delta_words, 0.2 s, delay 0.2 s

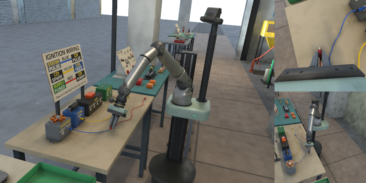R -106 697 1211, -26 87 -43, -85 0 52, 11. Camera 1585, 2 36 93, 100 -6 0

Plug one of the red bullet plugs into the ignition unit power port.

R left 28 up 29 away 66 cw 24 close 11
